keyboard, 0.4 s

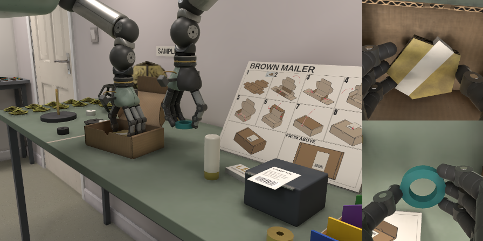R 11 206 862, 0 100 0, -79 0 62, 46, tips 0 -32 145, 23 25 146, 0 31 147, -23 26 146. L -176 274 989, 0 100 0, -79 0 61, 76, tips 0 47 145, 23 -37 147, 0 -47 146, -23 -39 147. Base. Camera 322, 0 23 97, 100 0 0

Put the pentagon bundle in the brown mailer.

R> a20 r4 s1 x15 L> f21 x15
